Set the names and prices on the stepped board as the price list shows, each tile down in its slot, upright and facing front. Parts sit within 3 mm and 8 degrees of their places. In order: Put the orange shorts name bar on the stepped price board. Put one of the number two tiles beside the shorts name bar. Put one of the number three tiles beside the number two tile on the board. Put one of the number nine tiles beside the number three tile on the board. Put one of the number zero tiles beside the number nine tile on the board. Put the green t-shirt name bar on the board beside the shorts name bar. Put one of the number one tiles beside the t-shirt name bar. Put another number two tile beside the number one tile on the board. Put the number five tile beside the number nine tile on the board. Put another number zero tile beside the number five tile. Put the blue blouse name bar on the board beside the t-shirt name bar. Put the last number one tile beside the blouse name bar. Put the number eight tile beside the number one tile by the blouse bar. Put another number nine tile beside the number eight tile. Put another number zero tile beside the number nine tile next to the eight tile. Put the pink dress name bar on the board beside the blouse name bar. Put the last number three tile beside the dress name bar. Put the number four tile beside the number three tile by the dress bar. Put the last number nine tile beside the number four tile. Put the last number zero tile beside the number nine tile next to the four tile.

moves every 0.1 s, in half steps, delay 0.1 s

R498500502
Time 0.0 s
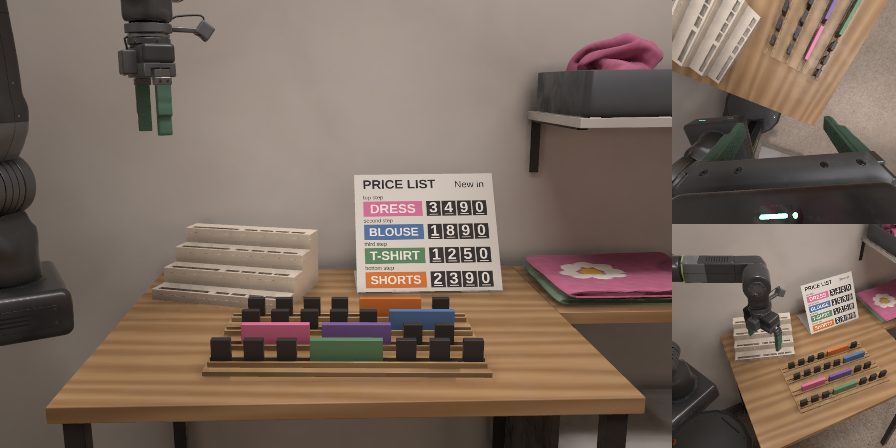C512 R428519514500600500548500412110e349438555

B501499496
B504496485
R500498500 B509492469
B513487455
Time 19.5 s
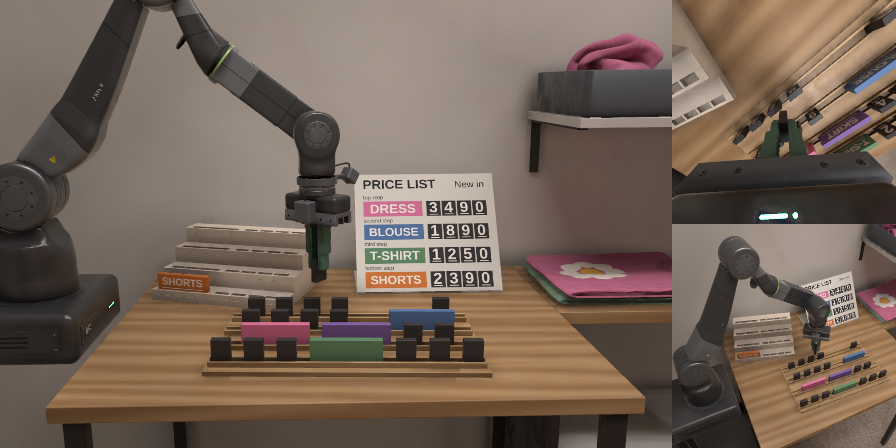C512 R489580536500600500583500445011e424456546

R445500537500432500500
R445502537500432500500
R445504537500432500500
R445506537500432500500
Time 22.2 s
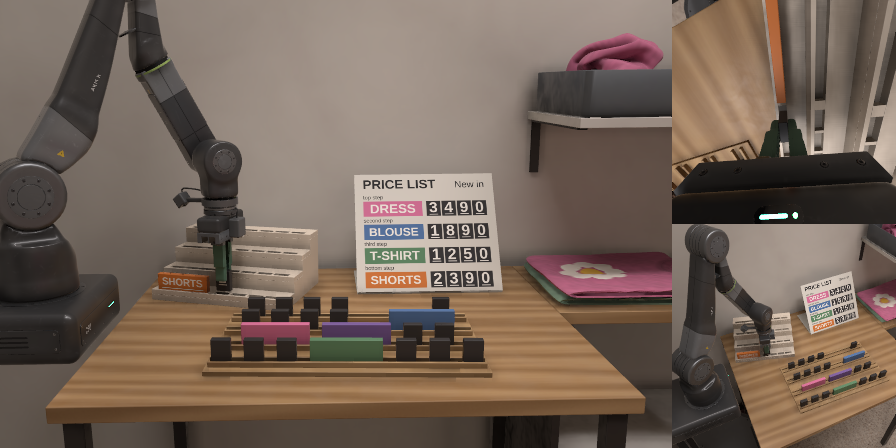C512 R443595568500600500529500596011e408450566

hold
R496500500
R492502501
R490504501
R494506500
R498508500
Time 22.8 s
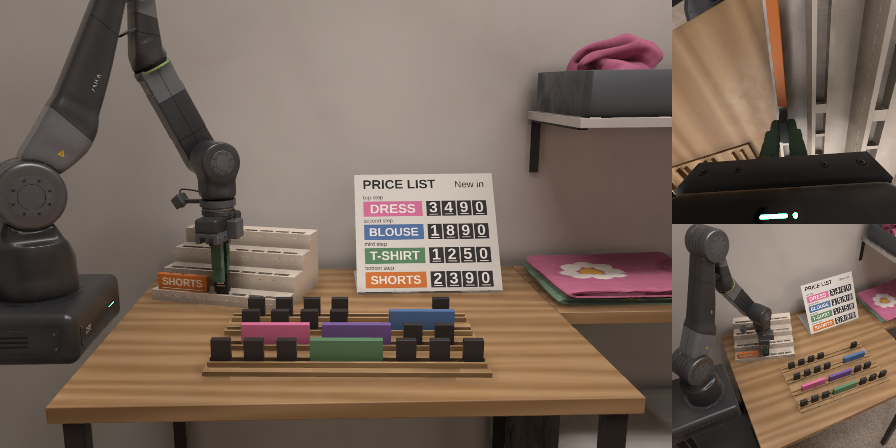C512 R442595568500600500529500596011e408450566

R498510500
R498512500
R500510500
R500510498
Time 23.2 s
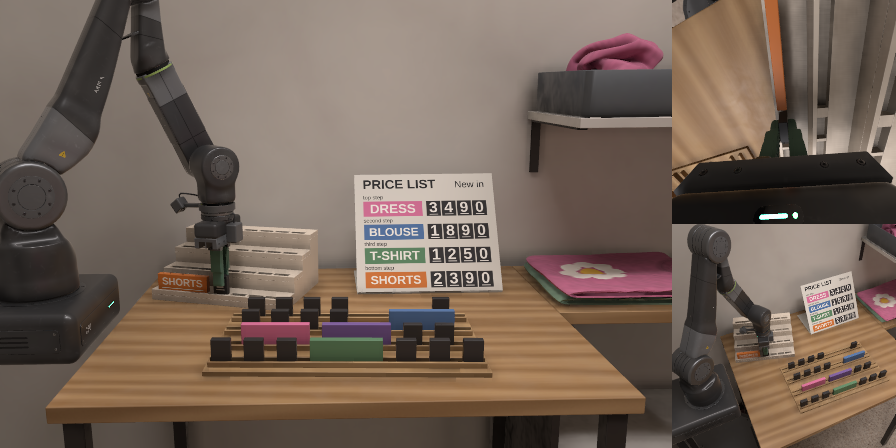C512 R442598568500600500529500596011e410452568

hold
R498500498
hold
hold
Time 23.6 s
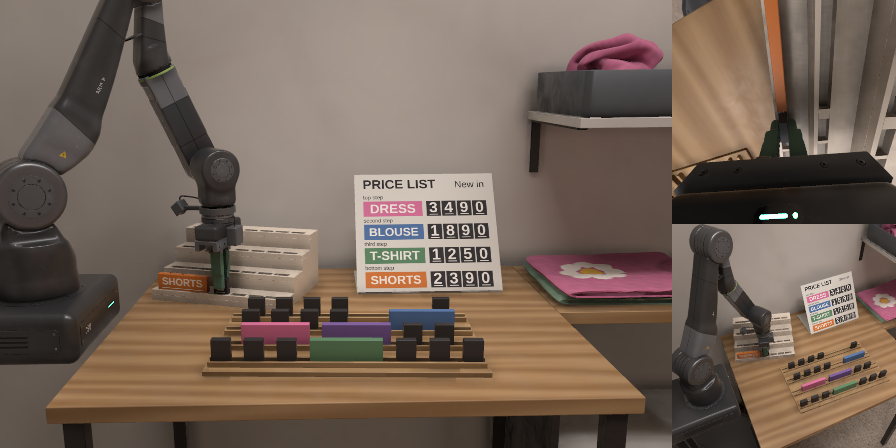C512 R442599568500600500529500596011e411453568

hold
hold
hold
R498500500500500500513
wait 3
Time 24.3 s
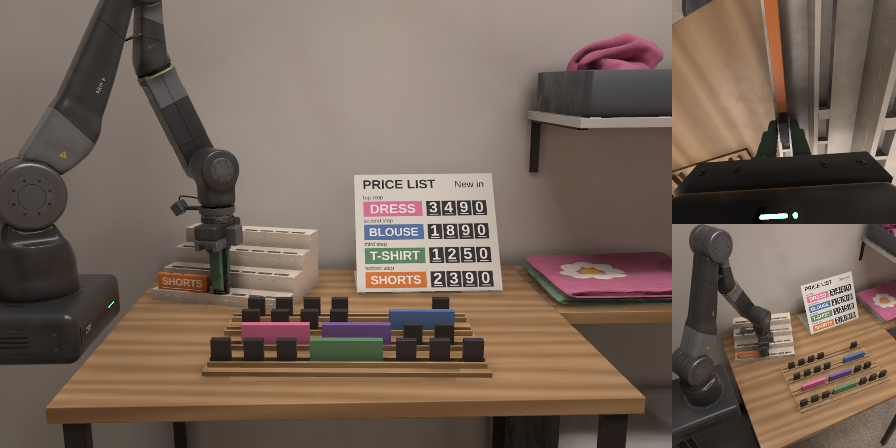C512 R442599568501600500529500596017e410453568

R500498498
R500484498
R500464498
R502454496500508502500
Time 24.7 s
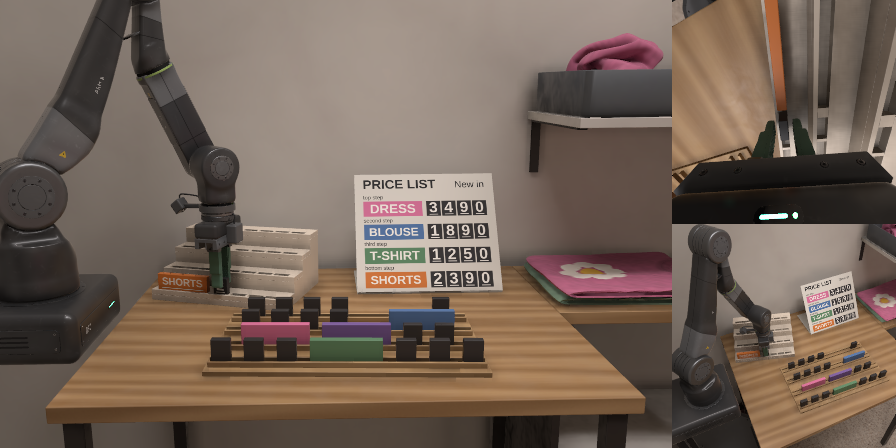C512 R442596568500600500529500596024e409452568

R507458493502520502500
R515466489502536504500
R519472484502550504500
R523476484502560504500
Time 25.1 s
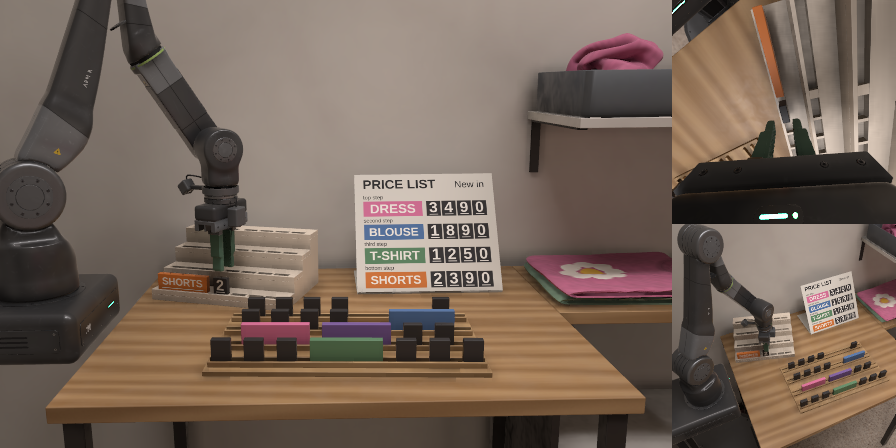C512 R444588567499600501547500588024e403447562

R525478482502568504500
R529480482504572504500
R528482480504572504500
R528484480504570504500
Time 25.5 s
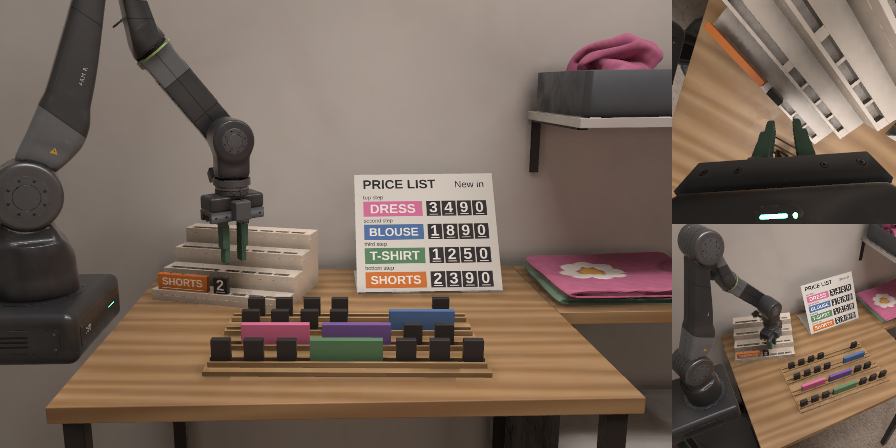C512 R450583563498600505585499553024e402446557

R529486482506572502500
R530486479506572500500
R530486479506572500500
R530486479506572500500
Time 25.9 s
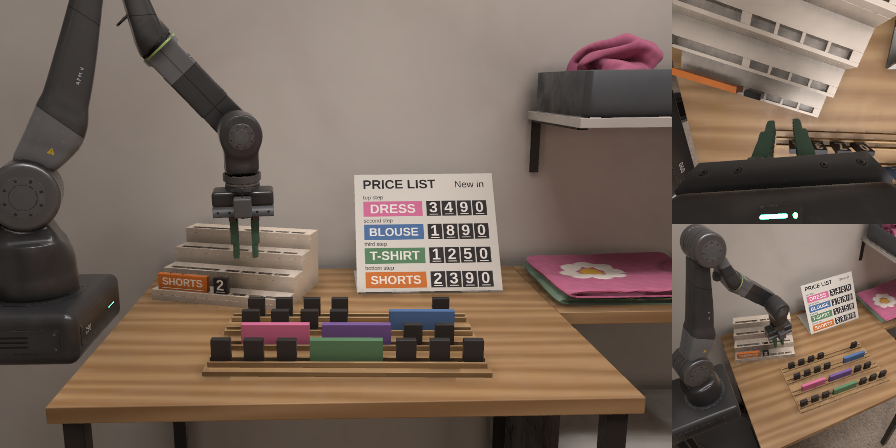C512 R457580559501599510600499502024e403446553

R532488479506572500500
R534488479504572498500
R532490477504572498500
R532488477504572496500
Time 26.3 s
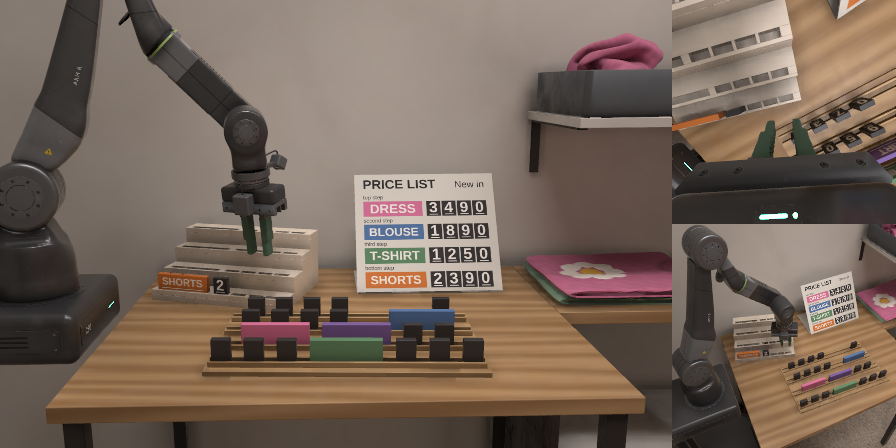C512 R464578554507599512587499450024e404446550

R532488475504572496500
R534490477503570494500
R534492475502572494500
R532492475502572494500
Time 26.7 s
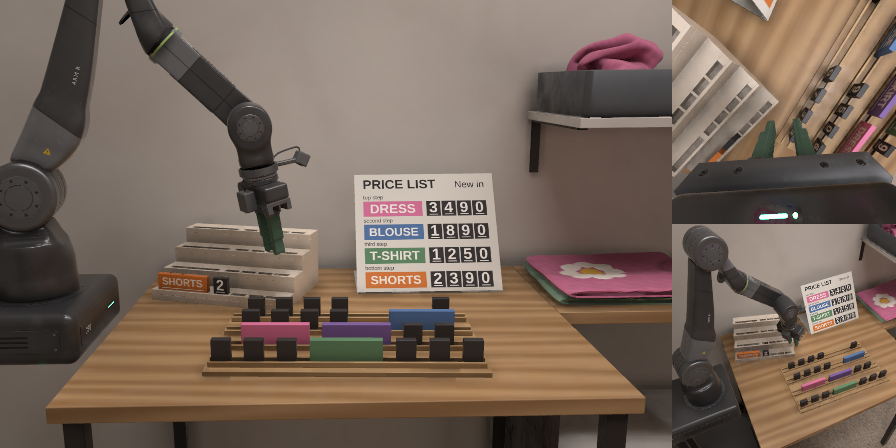C512 R472576549516598508549499413024e404446548

R530490475502572494500
R532490473500572494500
R532492473500572494500
R530492473498574494500
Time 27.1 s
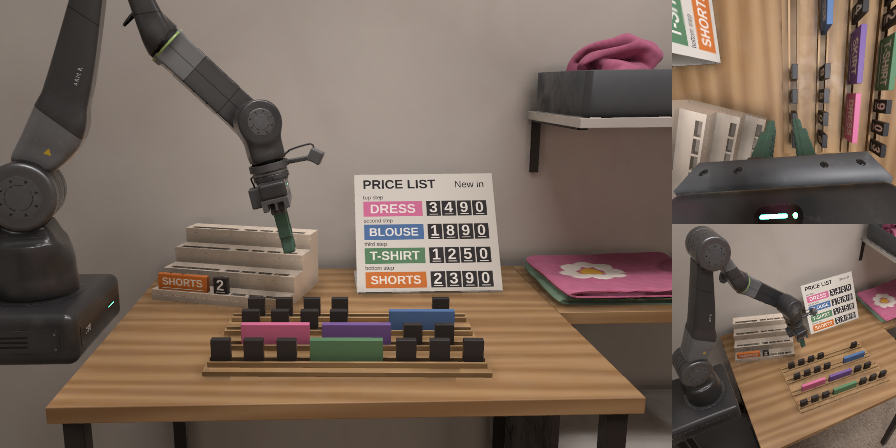C512 R478574544522598499503498400024e406446548

R530492473498574494500
R530492473498572494500
R528492472496572494500
R528492472494572495500
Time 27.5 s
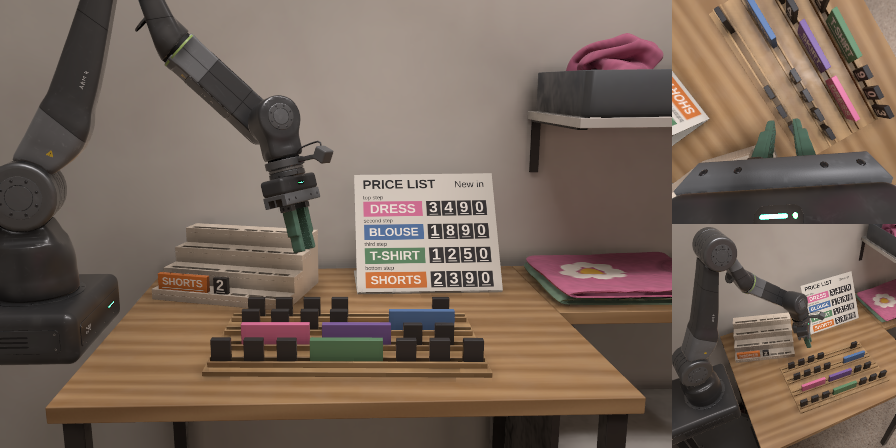C512 R486573538520597484445498416024e410448549

R528492474494572497500
R526492474496568496500
R526494474496562496500
R524494476496548498500
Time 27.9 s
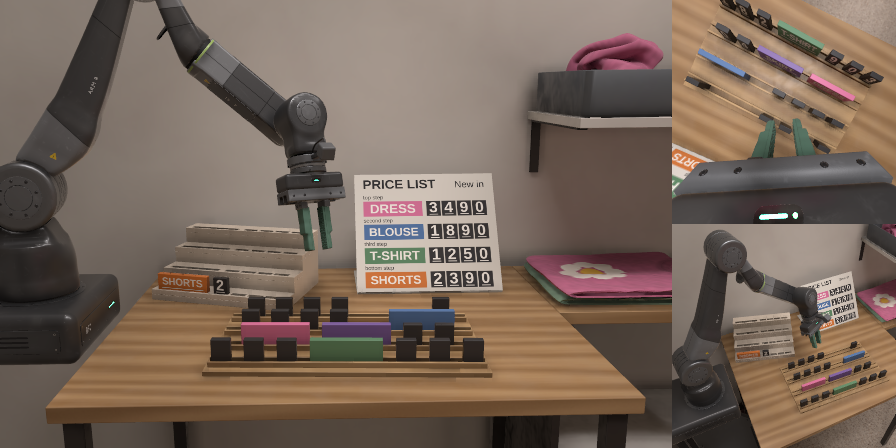C512 R491571533512595472414497450024e417452550

R522494480498532498500
R515496487498518498500
hold
hold
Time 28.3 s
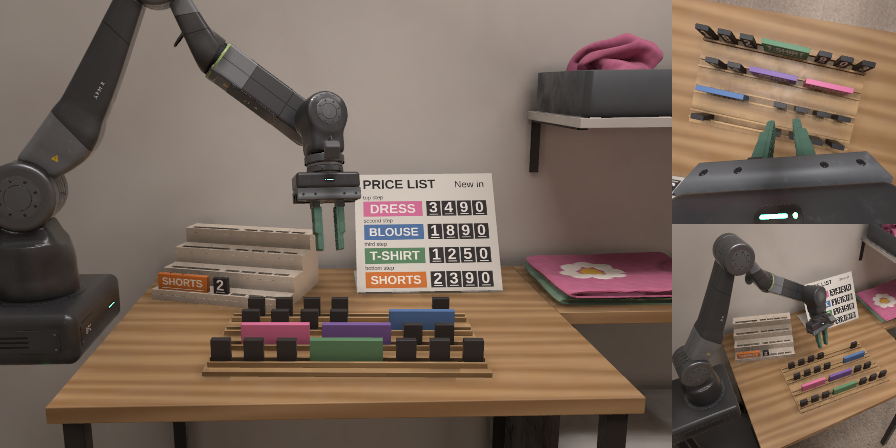C512 R496571528505594468403497475024e423456550

hold
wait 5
R479504508504490502500
R461512515506478502500
R459514517508464501500
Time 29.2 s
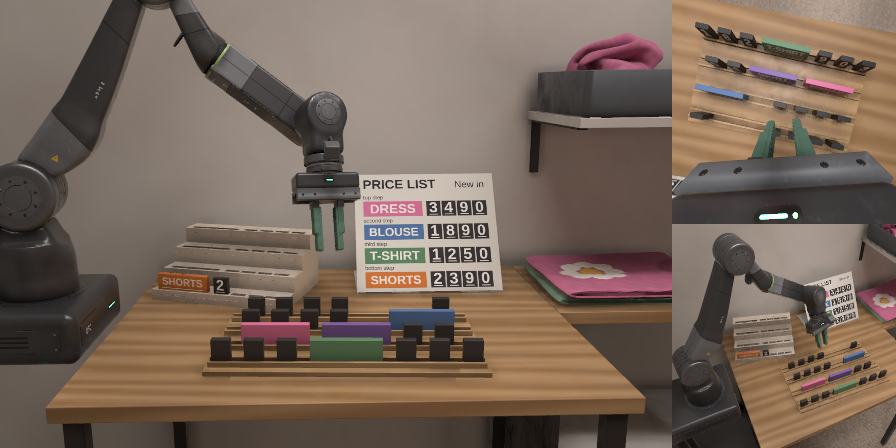C512 R495571529505595469404496472024e422455550

R467516517512452503500
R469516515515444507500
R469518515515440509500
R469520517513438511500
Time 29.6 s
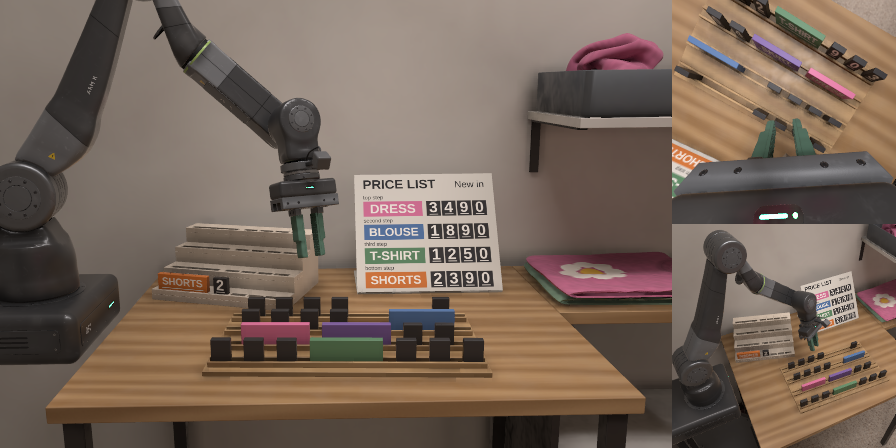C512 R487575533512597480419498442024e416452549

R469520517511436511500
R469522515511436513500
R471524512509436515500
R475528510507442515500
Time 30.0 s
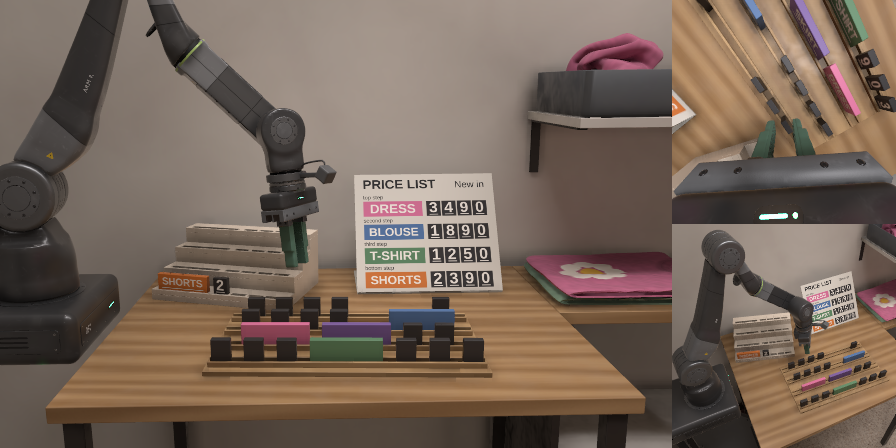C512 R481580536510599494455499411024e415451547

R477530508505450512500
R478532506503462510500
R482532505501474508500
R490534505500488504500
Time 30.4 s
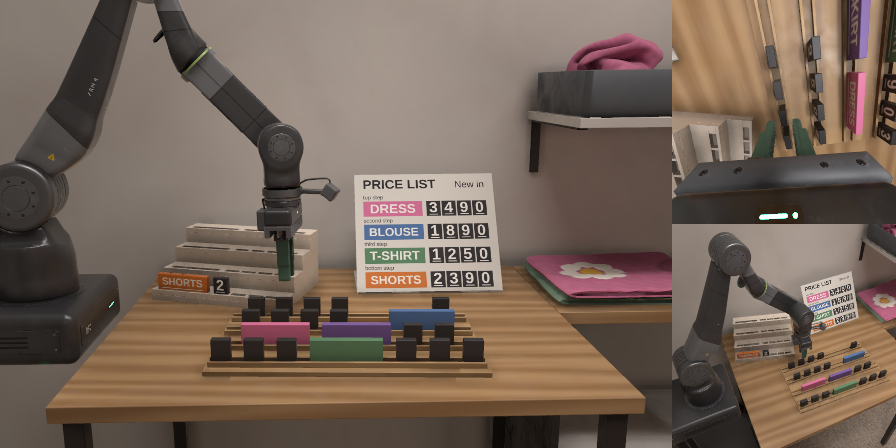C512 R476586538501600500490500400024e420454547

R494532502500496500500
R498520500
hold
hold
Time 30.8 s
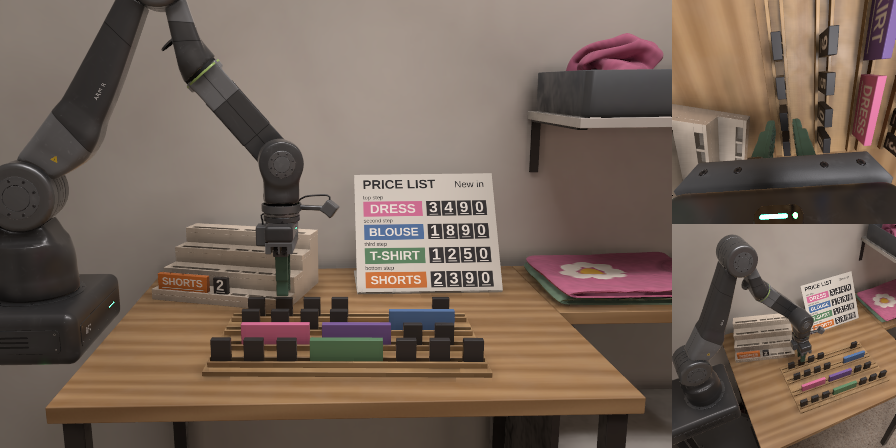C512 R475593539500600500496500400024e425457548

hold
R498516498
R498532498
R498534500
R498522500502500500476
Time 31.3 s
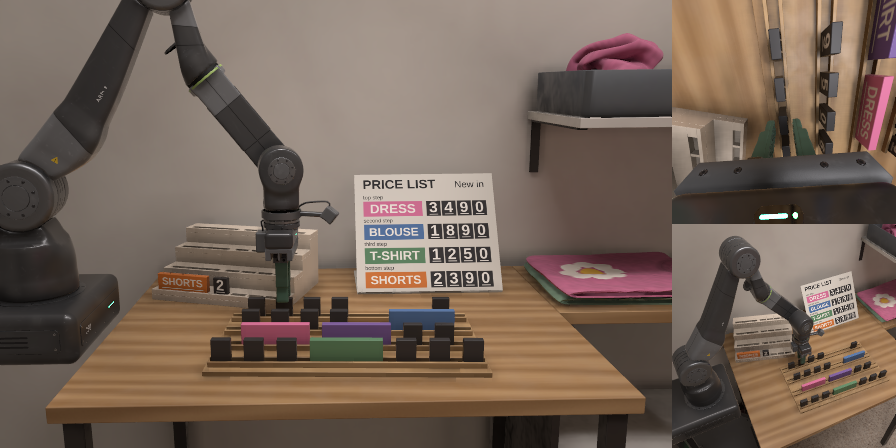C512 R475595538500600500496500400024e427459548

R498510500
hold
hold
hold
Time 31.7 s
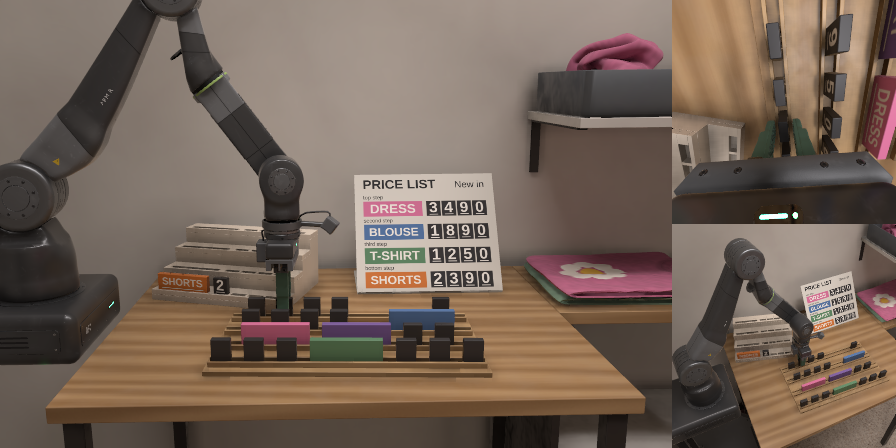C512 R475600539500600501496501400024e430460548

hold
R498496500
R498480500
R498464500
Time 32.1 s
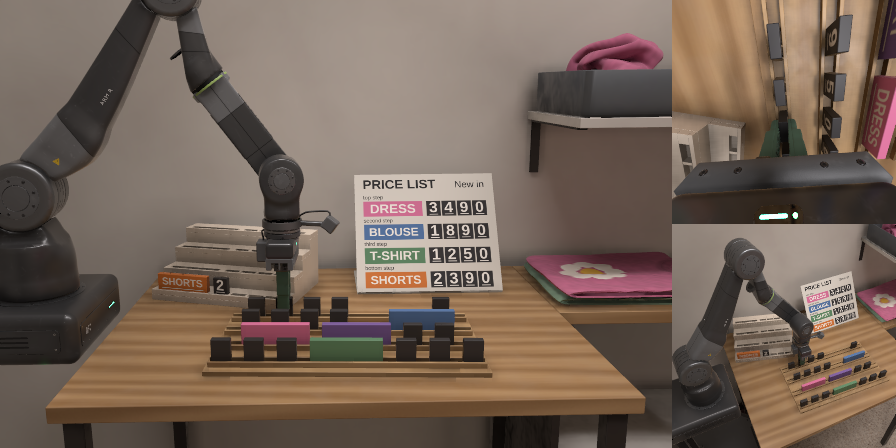C512 R475599539500600501496501400011e430460548

R498462500
R496468500500498500500
R494472504498490500500
R491474509500478500500
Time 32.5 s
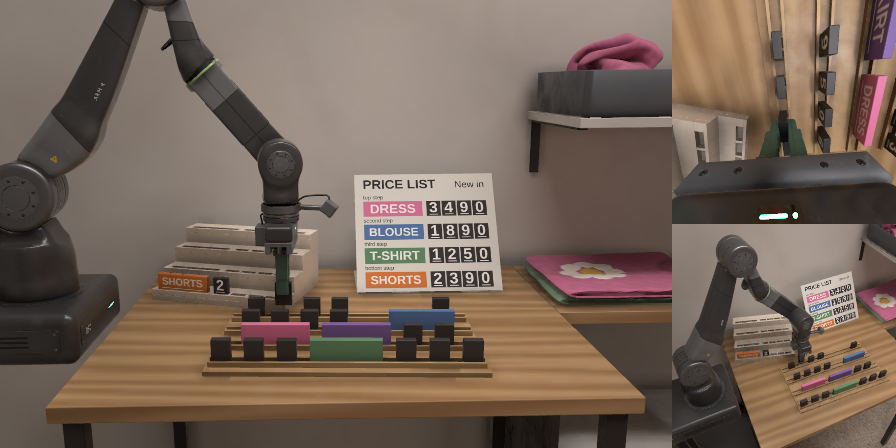C512 R475592539500600501497501400011e424456548

R487478513500464500500
R485480515500450500500
R483482517500440500500
R482484520500436500500
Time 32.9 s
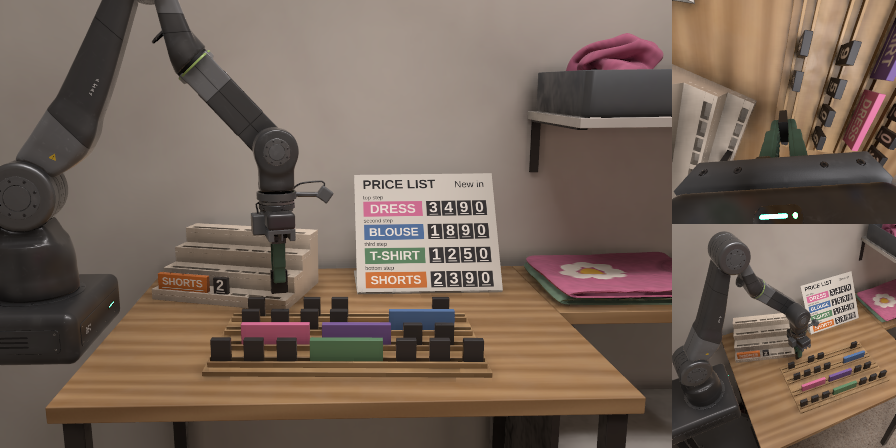C512 R473588541500600500523500403011e419453549

R480488520500434500500
R480492520500432500500
R480492520500432500500
R482494522500432500500
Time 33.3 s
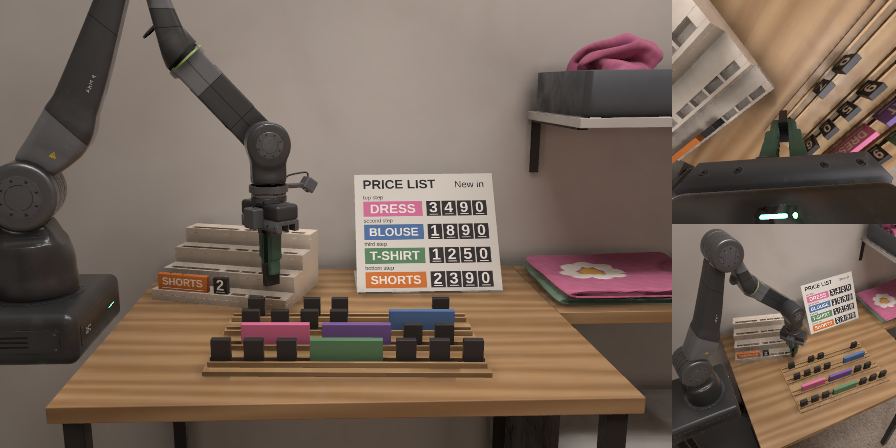C512 R469585545500600500566500425011e415451550

R480496522502432500500
R480498522502432500500
R480498520500434498500
R480500522500432500500
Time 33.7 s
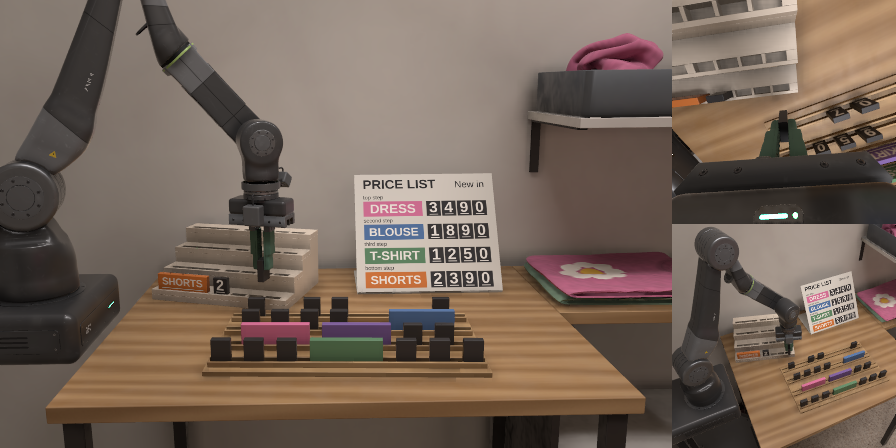C512 R465584550499600500595501467011e412450552

R480500522500432500500
R482502520500432500500
R480504520500432500500
R480504522502434500500
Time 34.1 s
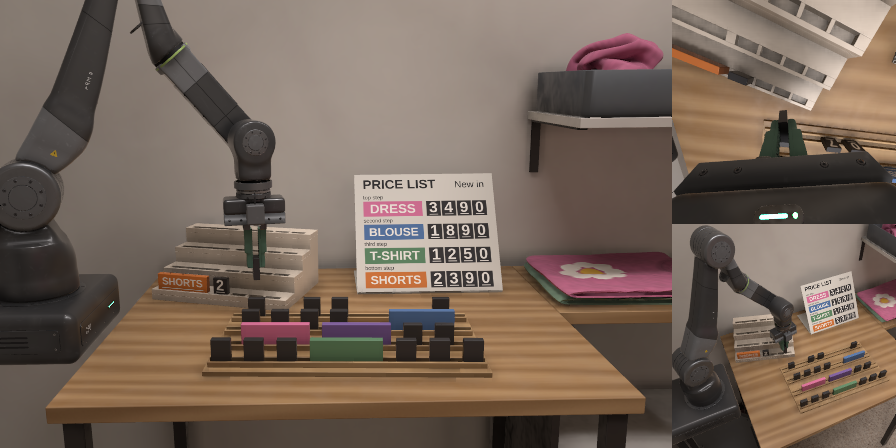C512 R461585555500600500598500518011e409449555

R480506522502434500500
R482506520500432500500
R482508520500432500500
R482510520500434498500
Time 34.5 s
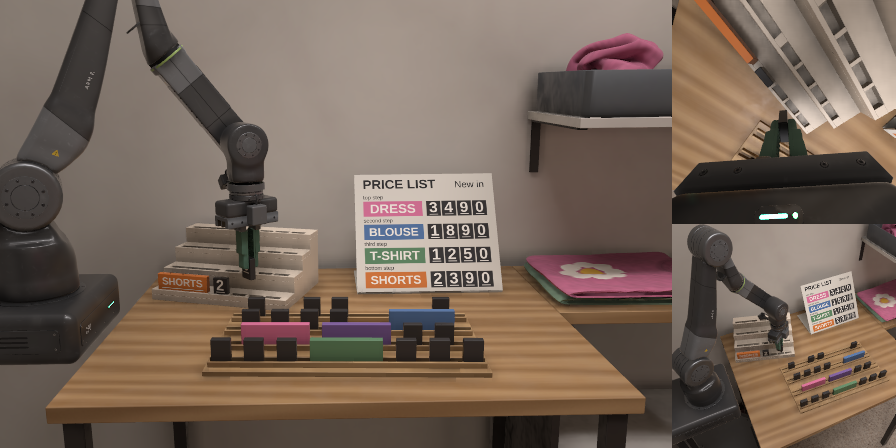C512 R457586559499600500577500564011e408449557

R481514518502438498500
R483514515502446500500
R485518515500460500500
R489520513500474500500
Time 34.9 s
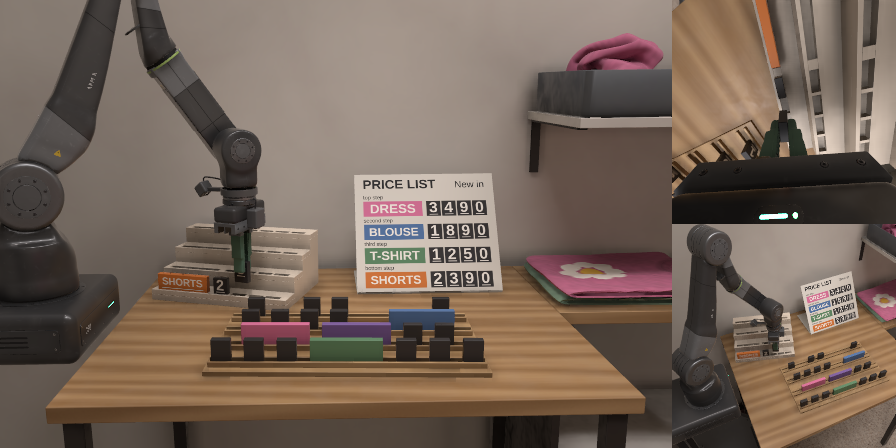C512 R453589564500600501537499593011e408449560

R493522507500488500500
R494522502
R496514500
hold
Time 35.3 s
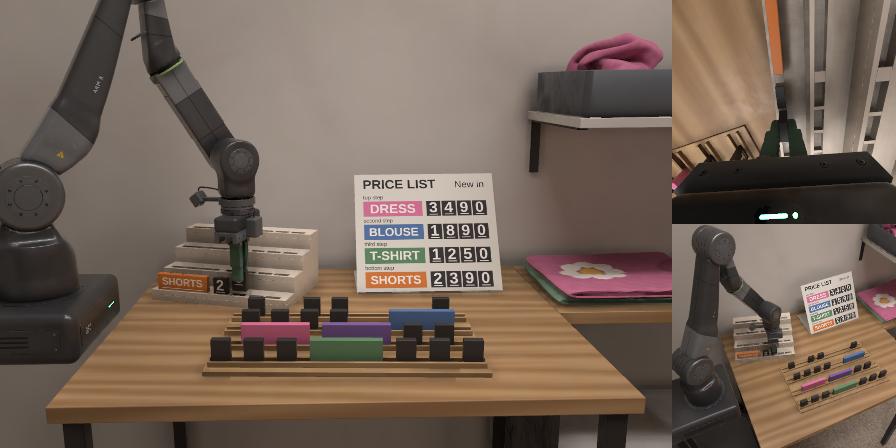C512 R451594566500600500530500596011e412452563

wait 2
R496500500
R492502501
R492506501
R496508500
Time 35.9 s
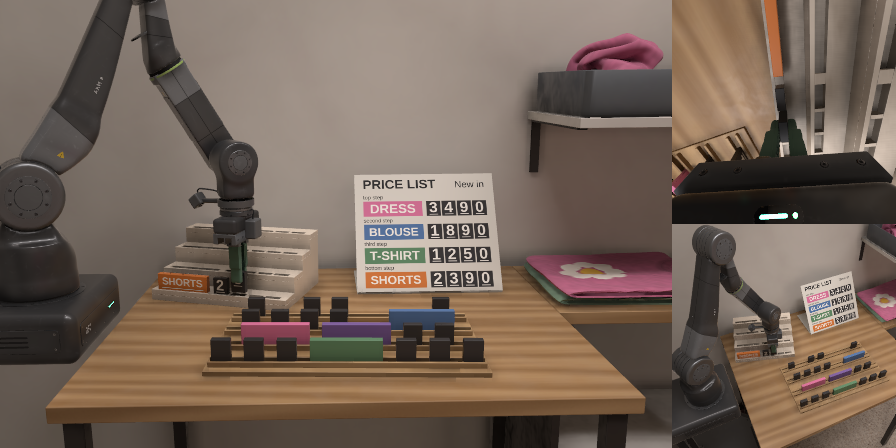C512 R451595566500600500530500595011e412452564

R498510500
R498512498
R498512498
R498512500
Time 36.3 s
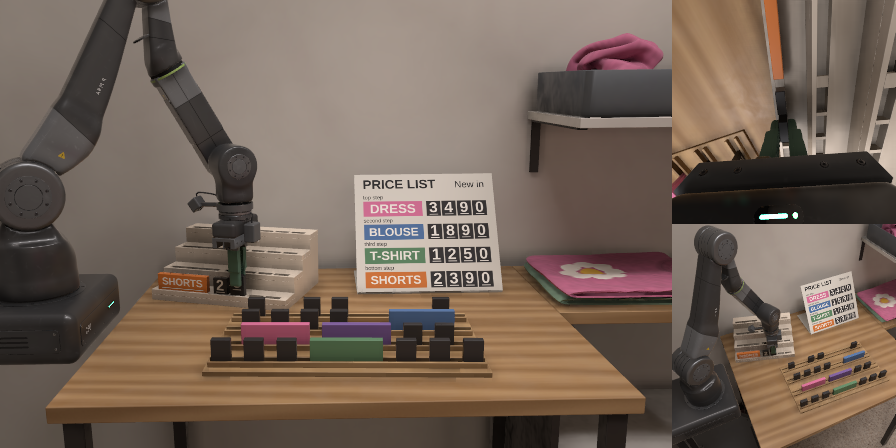C512 R450597566500600500530500596011e414453565

R498508500
hold
R498498500
hold
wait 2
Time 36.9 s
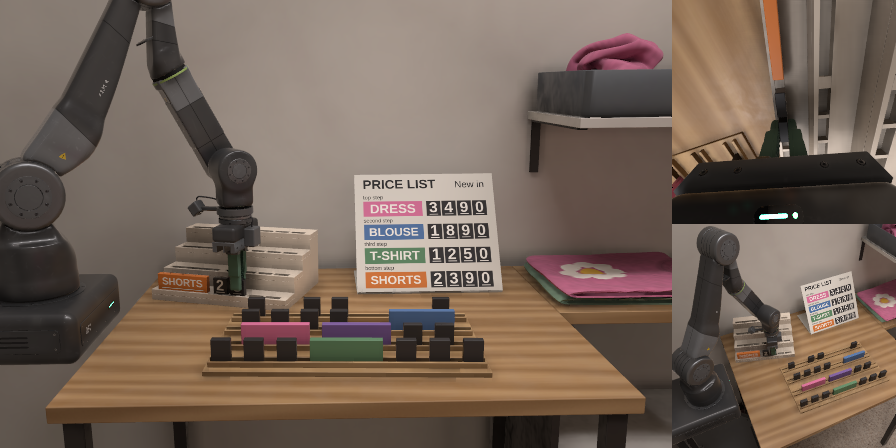C512 R450599566500600500530500596011e415454566

hold
hold
R498500500500500500513
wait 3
R498498498
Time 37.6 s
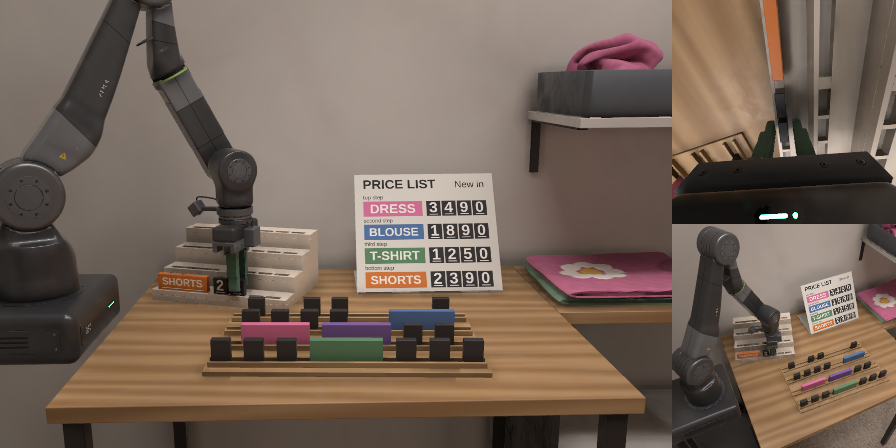C512 R450599566500600500530500596024e415454566

R500482498
R500462498
R507454491500508500500
R518460480500520500500
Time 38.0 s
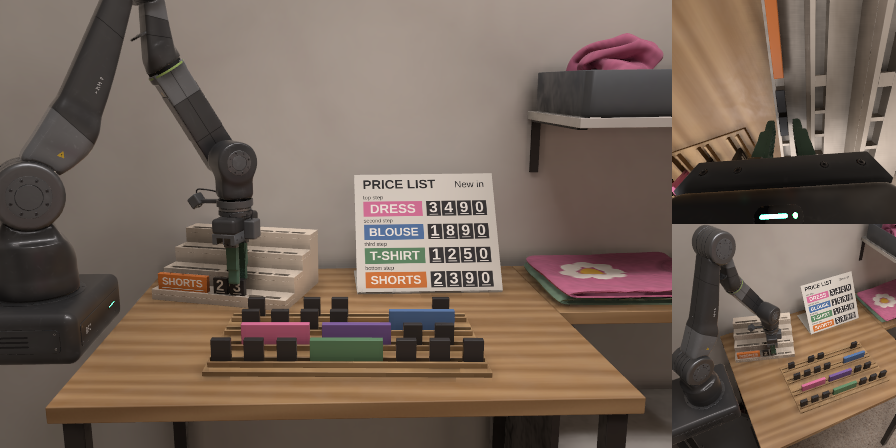C512 R451594566500600500530500595024e412452564

R530470471500538500500
R533480467500552500500
R535486467500564500500
R535488465500570500500
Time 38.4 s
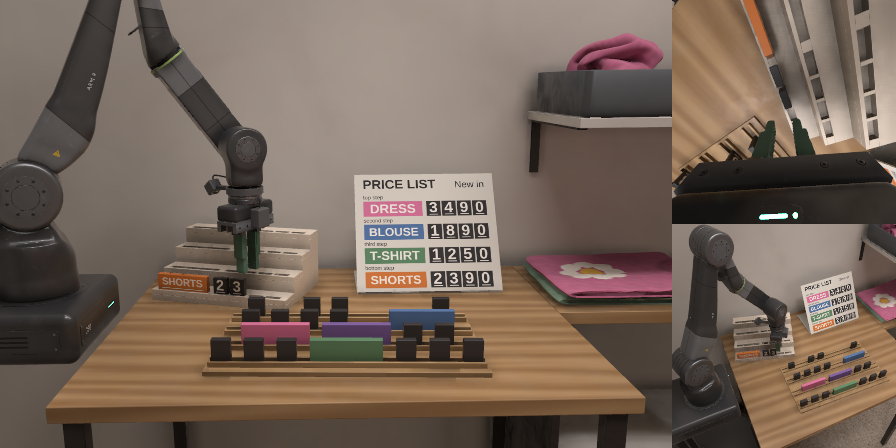C512 R457588560500600500558500581024e409449558

R537490465500574500500
R537492465500574500500
R535492465500574500500
R537494465500574500500
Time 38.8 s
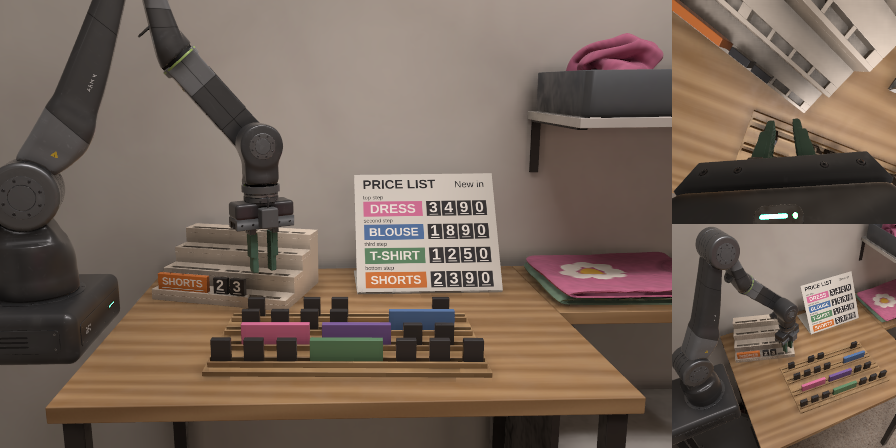C512 R465586552500600501592500538024e413450554

R537496465498574500500
R537496465498574500500
R535496465500574500500
R537498465500574500500
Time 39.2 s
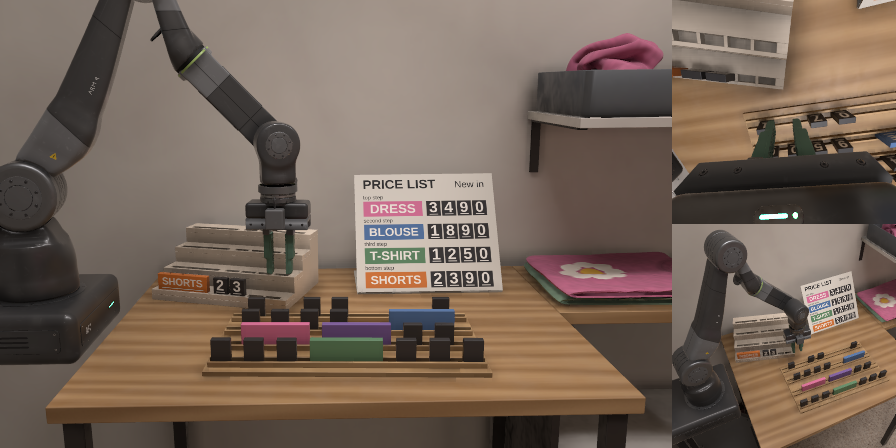C512 R473585546500600500600500490024e417452551

R537498465500574500500
R537498465500574500500
R535500465500574500500
R535502465498574500500
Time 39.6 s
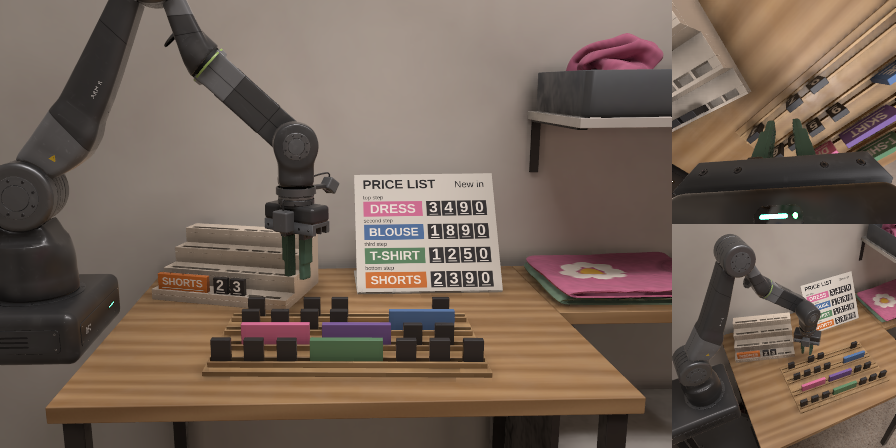C512 R482585537499600501575501433024e423455547

R535504465498574500500
R535504465500574498500
R537506467500568498500
R537508467500560500500
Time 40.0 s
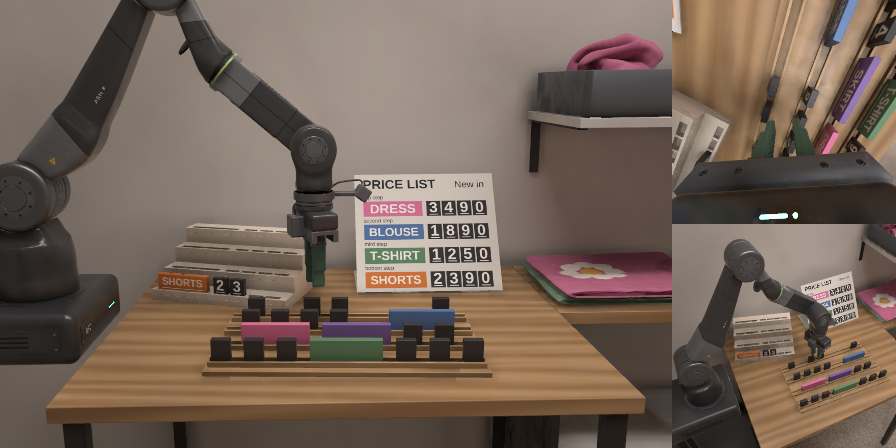C512 R490586529500600500528500404024e428459543

R535512467500546500500
R531516467500532498500
R522522476500518500500
R515526487
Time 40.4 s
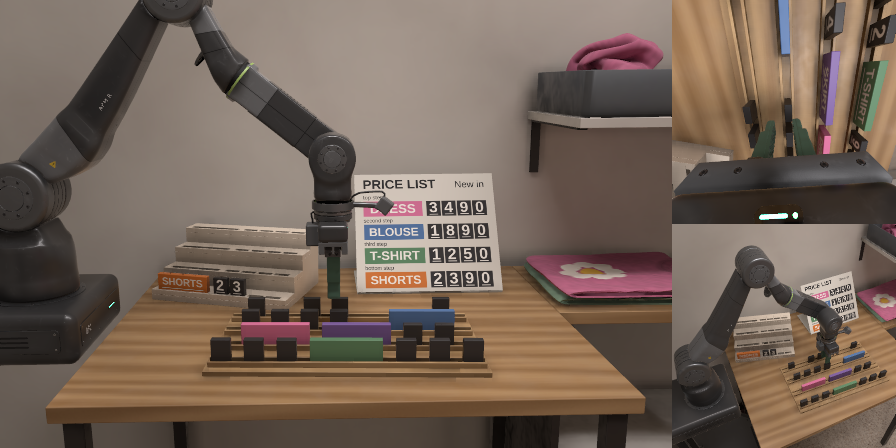C512 R498589522500600500498500400024e434464539

R506520496
R500508500
hold
hold
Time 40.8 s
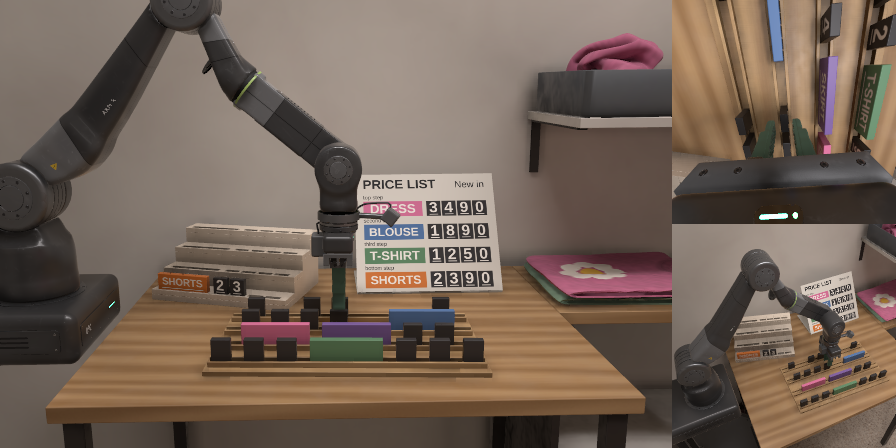C512 R499593521499600501497500400024e438467538

R498516500500500498500
R498532500
R498532498
R498522500498500500476
R498512500
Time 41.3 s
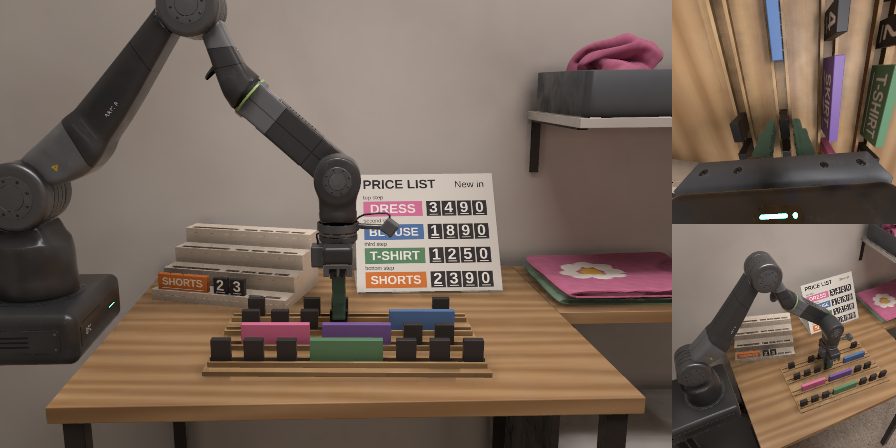C512 R499597521500600500497500400024e441469538

hold
hold
hold
hold
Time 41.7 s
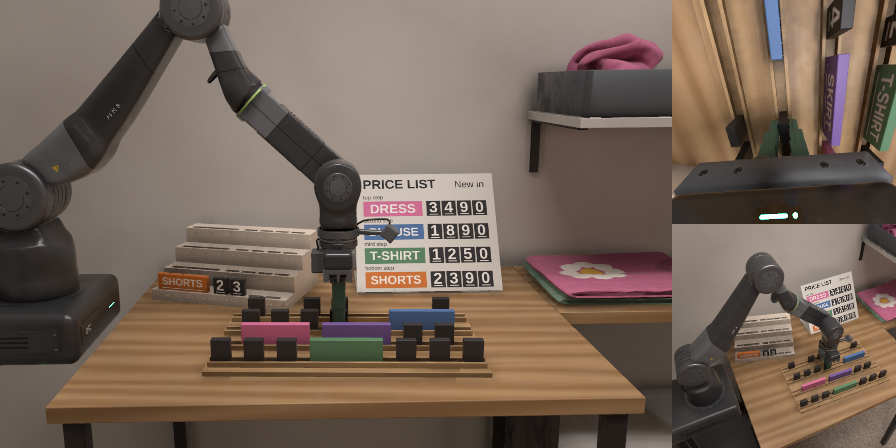C512 R499600521500600500497500400011e442470538

R498494500
R498480500
R498464500500498500500
R496454504500490500500
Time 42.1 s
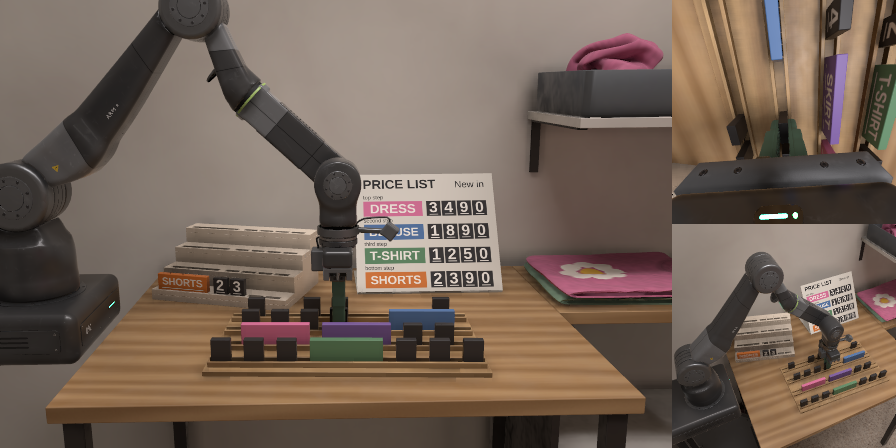C512 R499598521500600500497500400011e441470538

R493454507500478500500
R485458513500462500500
R480464520500450500500
R474470526500442500500
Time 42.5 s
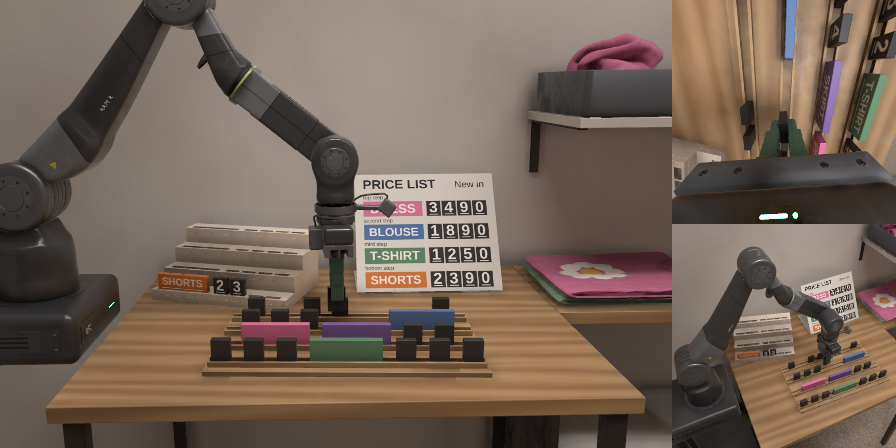C512 R498589523500600500513500401011e435464539

R470478531500436500500
R469484533500432500500
R469486533500432500500
R467490533500432500500
